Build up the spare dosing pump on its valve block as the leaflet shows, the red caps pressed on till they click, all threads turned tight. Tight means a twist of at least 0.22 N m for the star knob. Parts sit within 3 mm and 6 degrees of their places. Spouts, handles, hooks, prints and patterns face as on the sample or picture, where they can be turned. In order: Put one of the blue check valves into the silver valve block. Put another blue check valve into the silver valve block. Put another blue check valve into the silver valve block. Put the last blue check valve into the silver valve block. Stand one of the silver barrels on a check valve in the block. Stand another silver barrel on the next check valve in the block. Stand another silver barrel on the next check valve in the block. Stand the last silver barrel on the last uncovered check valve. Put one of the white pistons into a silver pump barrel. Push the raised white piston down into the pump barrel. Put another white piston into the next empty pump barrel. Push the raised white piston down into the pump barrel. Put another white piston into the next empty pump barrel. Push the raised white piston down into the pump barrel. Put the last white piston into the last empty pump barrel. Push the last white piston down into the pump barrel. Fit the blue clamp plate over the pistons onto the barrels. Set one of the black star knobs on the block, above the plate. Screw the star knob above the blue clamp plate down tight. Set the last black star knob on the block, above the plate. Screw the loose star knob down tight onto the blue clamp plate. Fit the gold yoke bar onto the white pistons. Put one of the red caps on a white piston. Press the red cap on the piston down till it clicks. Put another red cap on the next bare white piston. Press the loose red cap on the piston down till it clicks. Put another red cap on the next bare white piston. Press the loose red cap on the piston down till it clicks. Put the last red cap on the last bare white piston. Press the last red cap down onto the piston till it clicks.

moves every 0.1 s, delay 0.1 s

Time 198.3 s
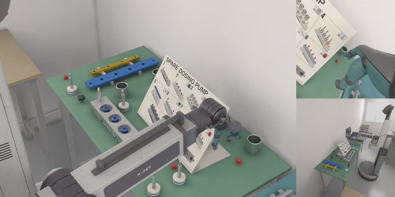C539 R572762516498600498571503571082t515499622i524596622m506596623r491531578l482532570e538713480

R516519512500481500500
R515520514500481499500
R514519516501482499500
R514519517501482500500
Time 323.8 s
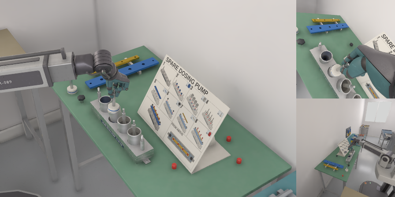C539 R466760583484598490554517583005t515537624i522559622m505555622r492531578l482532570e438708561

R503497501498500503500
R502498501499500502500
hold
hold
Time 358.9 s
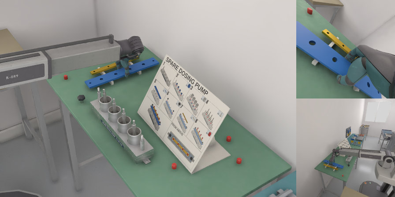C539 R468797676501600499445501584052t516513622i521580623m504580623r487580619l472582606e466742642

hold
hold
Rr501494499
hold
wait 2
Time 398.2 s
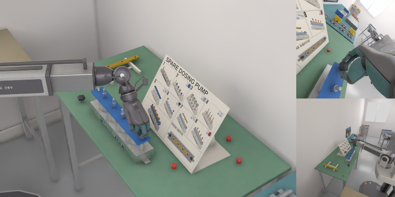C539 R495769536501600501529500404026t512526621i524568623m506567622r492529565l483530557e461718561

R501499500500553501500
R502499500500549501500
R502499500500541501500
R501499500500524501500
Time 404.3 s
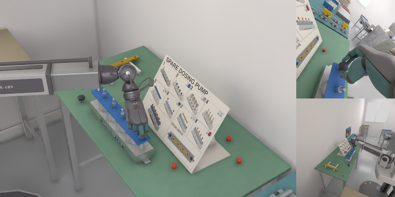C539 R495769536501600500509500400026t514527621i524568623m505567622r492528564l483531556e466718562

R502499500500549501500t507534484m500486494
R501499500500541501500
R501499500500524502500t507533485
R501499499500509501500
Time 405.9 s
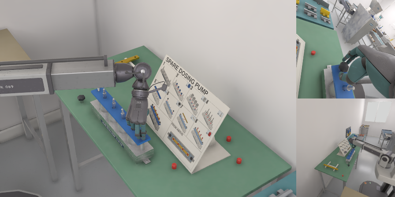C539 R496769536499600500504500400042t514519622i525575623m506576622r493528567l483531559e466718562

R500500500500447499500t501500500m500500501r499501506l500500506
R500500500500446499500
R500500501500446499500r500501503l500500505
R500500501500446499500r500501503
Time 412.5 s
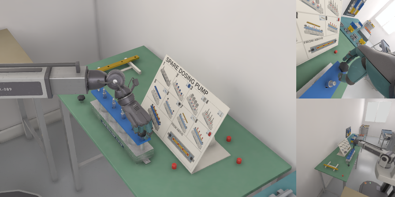C539 R496770536499600500587501450042t515519622i524576623m506576623r491530576l482532567e445718548

R501500500500447499500
R501500500501447499500
R501499500501446499500
R501499500501446500500
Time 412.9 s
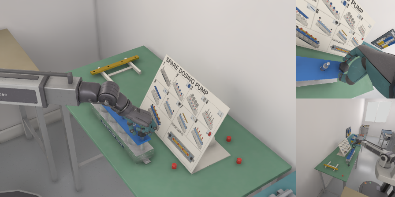C539 R496770537500600499596501527042t515519622i524576623m506576623r491531578l482532570e446719530

R501500501501446500500
R501500501501446500500
R501499501501446501500
R501499501501446501500
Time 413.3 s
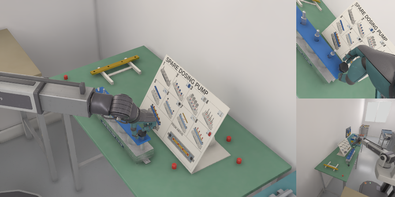C539 R496770537501600499556501583042t515519622i524576623m506576623r491531578l482532570e456719520

R501500500501445501500
R501500500501446502500
R501500501500451502500
R500499501500460501500
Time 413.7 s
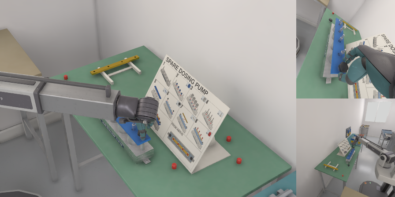C539 R496770537501600500472500596042t515519622i524576623m506576623r491531578l482532570e482718517

R500499501500476501500
R500499501500491502500
hold
hold
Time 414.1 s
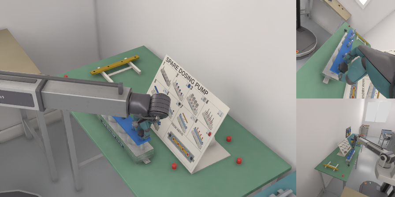C539 R495769537500600500452500588042t515519622i524576623m506576623r491531578l482532570e488718519

R501500500500501500500t500502500i500494500m500498500
R501501500500502500500t500505500i500491500m500494500
R501500501500503500500t500508500i500490500m500491500
R500500501500506500500t500505500m500494500
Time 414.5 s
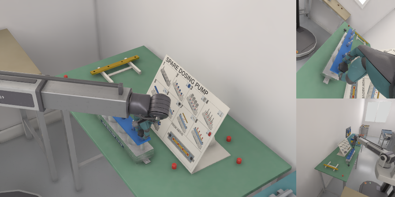C539 R496770537500600500454500589032t515523622i524569624m506571623r491531578l482532570e487718519

R500500500500517500500t500499500m500494500
R501500500500530500500t502513496i499490498m500495498r500500498l501500499
R501500500500542500500t504527490i498483496m500488495r500499496l501499497
R500500500500550500500t506538483i497478493m499483492l502499496
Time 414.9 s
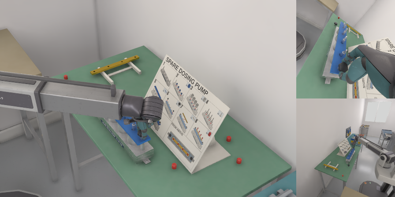C539 R496770537499600500485500599028t514524622i525567623m506567623r491531578l482532569e482718516

R500500500500553500500t506536484r500499496l502499496
R500500500500554499500t507537483i495477493m499483492r500499496l502500496
R500500501500555499500t508536484m500484493r500499496l501499496
R500500501500554499500t508533486i495478494m501486494r500499496l501499496
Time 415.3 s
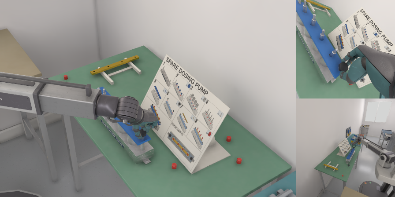C539 R496770536499600500568501574026t512525622i524566623m505566622r492529573l484531563e456719519

R500500501500554499500t508530488i497480495m501487495r500499496l500499496
R500500501500554499500t507526490i498482495m501490496r500499496
R500500501499554499500t506522493i498484496m500491497r500499496l500500498
R500500501499554500500t506519494i498486497m500493497r500499496l500501498
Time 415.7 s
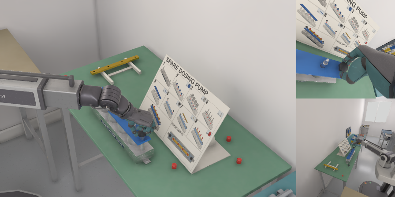C539 R496770536499600501600501503026t514525622i524567623m506566622r492528568l483530559e444719535

R500500502500554500500t506517495m500493498r500500496
R501500502499554500500l500501499
R501500502499554500500t506519494
R501500502499554500500t506524492i497483496m500490496r500501497
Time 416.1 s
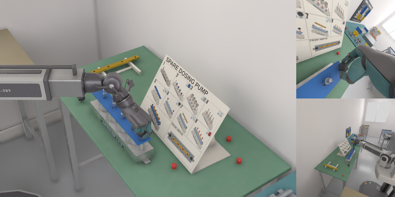C539 R496770536500600501571501430027t514524622i524567623m505566623r492528566l483531557e448719552

R501500502499554500500t506526491i497482496
R501500502499555501500t507527490m500489495
R501500502500555501500i497481495m500489496
R502500502500553501500
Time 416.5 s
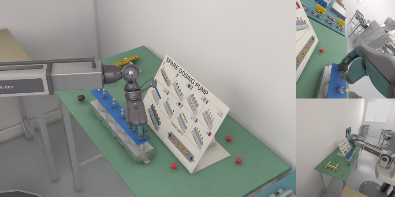C539 R495770536501600501498501400026t514525622i525566623m505566622r492529564l483531556e466719562

R502500502500548502500t507528490
R502499501500541502500
R502499501500525501500t507526490m501490496
Rt507524491i496482495
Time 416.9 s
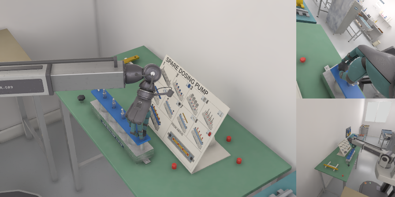C539 R495770536501600500444500417026t514525622i525567623m505566622r492529564l483531556e482719561

Rt507522493i496483496m500491497
Rt506521493m500492497
Rt504516495i498487497m500494498
Rt501506498i500495499m501498499r500500499
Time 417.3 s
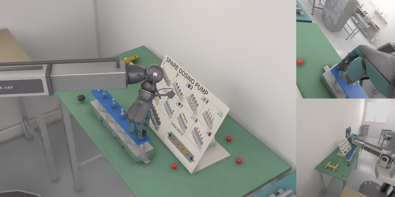C539 R495770536500600500444500417027t515525622i524567624m506566623r492529564l483531556e483719560

R502500500500499500500t499500500i501500500m501500500r500500501l499500500
R502500500500497500500t500499500m500501500r499500500l499500500
R502500500500493500500t500499500i500501500r500500499l501500500
R501500500500483500500m500501500r500500499l501500500
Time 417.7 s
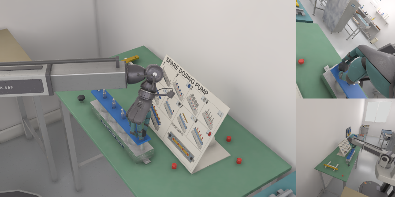C539 R495770536500600500448500415031t515523622i525569624m506568623r492529565l482531556e482719561

R501500500500471500500t500497500i499502500m500503500
R501500500500459500500t500495500i499507499m500507500r500500503l500500502
R501500500499452500500i499507499m500509499l500500508
R500499500499448499500t500498500m500505500r499501509l500500510
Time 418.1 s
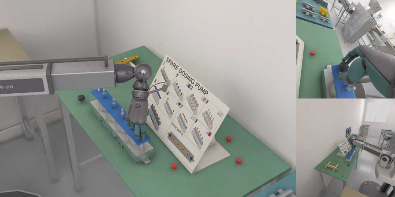C539 R496770536500600500492500400038t515520622i524573623m506573623r492529566l483531557e472719562

R500499501500447499500i500501500m500501500l500501510
R500500501500448499500
R501500500500448499500r500501503
R501500500500448499500r500501503l500501502
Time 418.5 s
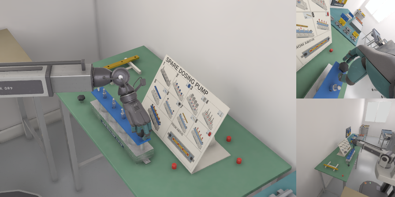C539 R496770536499600500565501424042t515519622i524576623m506576623r491530575l482532567e452719556

R500500500500448499500l500501502
R500500500500448499500l500501502
R501499500500448499500
R501500500501448499500l500500501
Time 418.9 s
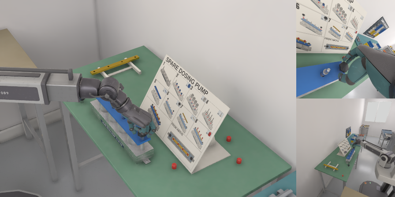C539 R496770537499600499600501491042t515519622i524576623m506576623r491531578l482533569e443719540

R501500501501448500500
R502500501501447500500
R502499501501447500500l500500501
R501499501501447500500
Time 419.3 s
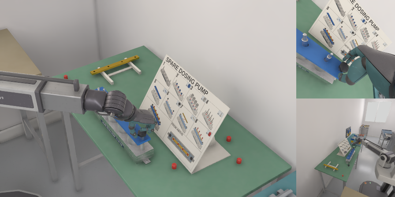C539 R496770537500600499571501571042t515519622i524576623m506576623r491531578l482532570e455719521

R500500501501447501500
R500500500501447501500l501500501
R501500500500448501500
R501499500500452501500
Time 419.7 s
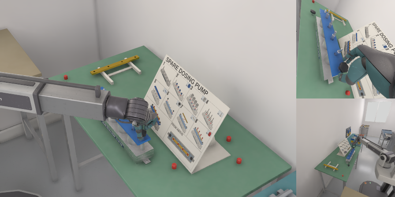C539 R496770537501600499500501600042t515519622i524576623m506576623r491531578l482532570e475719515

R501499501500460502500
R500499501500476502500
hold
hold
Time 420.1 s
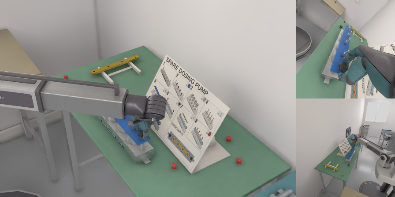C539 R496770537500600500463500593042t515519622i524576623m506576623r491531578l482532570e485718518

hold
Rt500502500i500498500m500499500
Rt500505500i500495500m500495500
R501501501500501500500t500508500i500491500m500492500
R501501501500502500500t500510500i500495500
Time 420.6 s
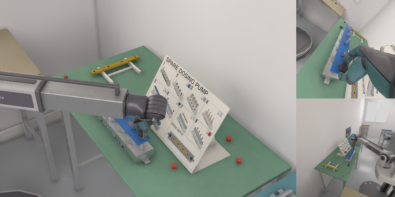C539 R496770537500600500463500593036t515522622i524573623m506573623r491531578l482532570e485718518

R500500500500503500500t500499500i500494500m500495500
R500500501500506500500t500501500i500498500m501500500
R500500501500515500500t502515495i499491498m500494497r500500498l501500499
R501500500500526500500t504530489i498486496m500487495r500499496l501499496
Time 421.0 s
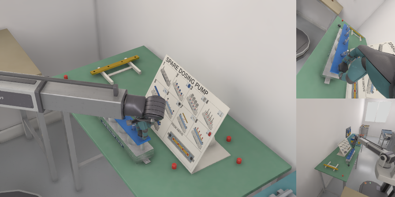C539 R496770537500600500471500596031t514522622i524568623m506568623r491531578l482532570e484719517

R501500500500536500500t505533487i498484496m499485494l502499496
R500500501501543500500t505532486i497483495r500499496l502499496
R500499501501545500500t505533486i497482495m499485494r500499496l502500496
R501499501500546500500t506535484i497482494m499484493r500499496l501499496
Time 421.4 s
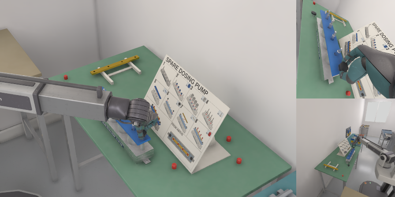C539 R496770536499600501535500594026t513526621i524567623m506567622r492530574l483531565e466719515

R501500501500546499500r500499496l501499496
R501500501500545499500r500499496l500499496
R501499501500541499500
R501499501499536499500t508534485r500499496l500500498
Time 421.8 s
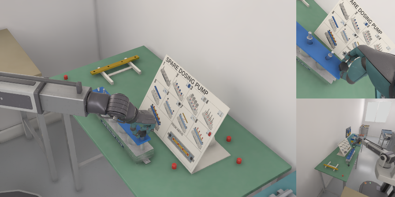C539 R496770536499600501585500553026t512526621i525566622m505566622r492529570l483530560e450719523

R501499501499531499500r500499496l500501498
R501499501500527500500
R501499501500525500500t508533485m501485494r500500497
R501499501499525500500
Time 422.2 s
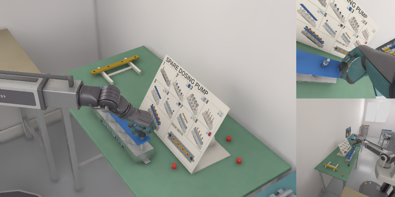C539 R496770536500600501599500513026t513526621i525566622m505567622r492528566l483531557e444719532

R501499501499525500500
R501499501500525500500i496482495r500501498l501500500
R501499501500526500500t510532486i496483495
R501499501499526500500
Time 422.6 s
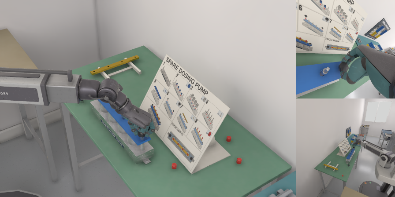C539 R496770536500600501598500480025t510526621i525566623m507567622r492528565l483531557e443719539

R501499500499526500500t513530487m498485494r500500497
R501499500500526500500i497484496
R500499500500526500500t514529488i497485496m499486494
R500499499500526500500t516528488
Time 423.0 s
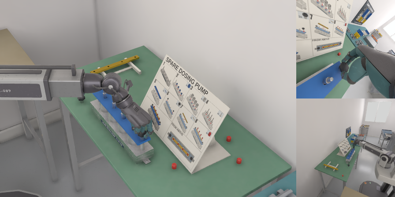C539 R496770537501600501581500442025t507527621i525565623m506568622r492528564l484531556e446719549

R500499499500526501500t518526489i496486496
R500499499500526501500t520525490i496487496m499486494
R500499500500527501500t521524491m498487495
R501499502500527500500t520524491m499490496
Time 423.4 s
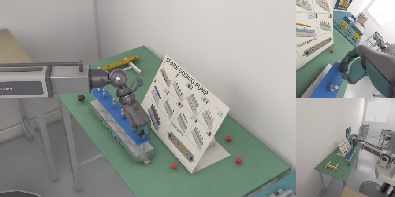C539 R496770536501600500558500419024t507527621i525566623m507566621r492528564l483531556e450719554

R501499502500526501500i496486496m499492497
R502499503500525501500
R504499504500516500500
Rt521521492m500496499
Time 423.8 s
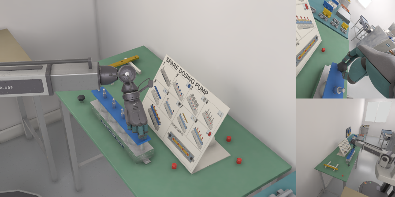C539 R495770535501600500525499403020t505529620i524566623m506563620r492528564l483531556e459719560

R504499503t521519493
Rt521518494m500497499
Rt514513496i497490497m500497499r500500499
Rt506504499i499497499m500499499
R504499503501500501500t501500500i500501500m500501500r499500500l500500499
R504499503501498501500t501499500r499500500l500500499
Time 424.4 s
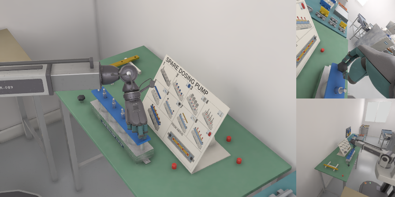C539 R495770536501600499525499403021t503529620i524567622m506564621r493528564l483531556e460719560

R503500503500494500500t502499500r500500499l500500501
R503500502500486500500t502499500i500501500m500501500r501500500l500500501
R503500502501477500500t502497500i500502500m500502500
R503501502501468500500t505492501i500507500m501508500r500500503l500500502
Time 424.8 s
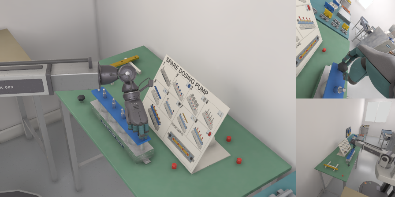C539 R495770536500600499534499406025t503527620i524569623m505566621r492528564l483531556e457719559

R501501501500463500500t510490501i500508500m501511500r499500503l500500508
R500500501500461500500t510493502i499506500m501511501r499502508l500500506
R500500501500461499500t506498501i499501500m500504501r499501506l500501509
R501500500500465499500t503501501m500499501l500501507
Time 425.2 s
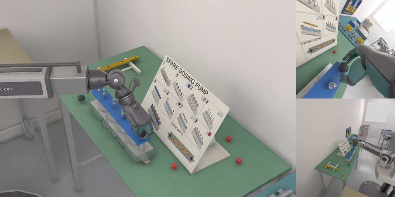C539 R496770536499600500581500441045t513517622i524577623m506578622r492529571l483531562e446719548

R501500500500470499500r500501503
R501500500500482499500r500501503l500502504
Rr500501503l500501502
Rr499501502l500501502
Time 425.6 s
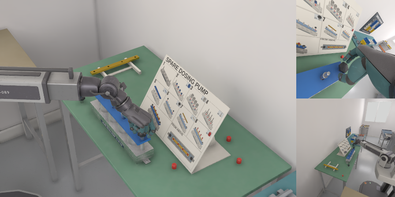C539 R496770536501600500596499473042t515519622i524576623m506576623r492530576l482532568e443719542

Rl500500502
Rt500502500i500499500m500499500
Rt500505500i500496500m500495500
Rt500509500i500492500m500492500
R500500501500501501500t500505500i500491500
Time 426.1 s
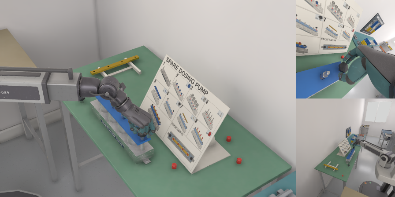C539 R496770536501600500596499473034t515523622i524572623m506572623r491531578l482532570e443719542

R500500501500502501500t500499500i500496500m500495500
R501500501500503500500t501502499i500501500m500499500
R501500500500506500500t502516496i499494499m500493498r500499498l501500499
R500500500500514500500t503530490i498486497m500487495r501499496l501499497
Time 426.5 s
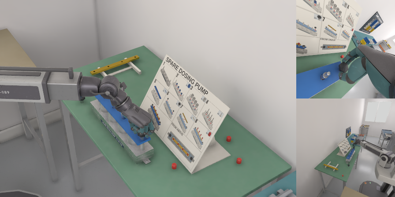C539 R496770536500600500595500467030t515524622i524568623m506569623r491531578l482532570e443719543

R501500500500522500500t503529489m500486494l502499496
R501500500500526500500t504527490i498486496m499485494r500499496l502499496
R501500500500527500500t507530488i498485496m499483493r500499496l502500496
R500500499500527501500t511533485i498484495m498481492r500499496l501499496
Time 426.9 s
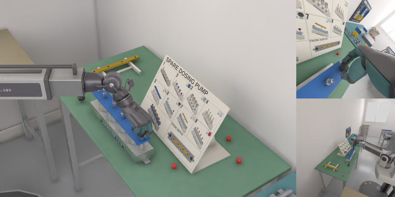C539 R496770537501600500577500437025t507527621i524566623m507568623r492530574l483531565e447719551

R500500499500527501500t514536483i497483495m499479491r500499496l501499496
R499500499500527500500t517534484i496485495r500499496l501499496
R498499498500528501500t520532486i496487496m498480492r500499496
R498499499500528501500t523529488i496488497m497483494r500499496
